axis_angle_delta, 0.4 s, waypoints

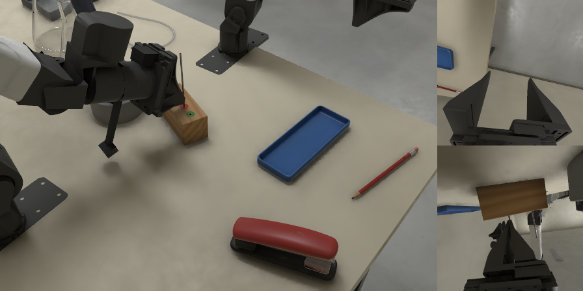R 139 21 69, 15 90 -40, -99 17 0, 2. L 304 390 128, 1 3 -100, 0 100 3, 75. Camera 556 -427 555, -43 58 -70, 81 59 0

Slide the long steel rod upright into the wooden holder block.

right rotation: 0.95 -0.31 0.02 0.3; gripper: 1.8
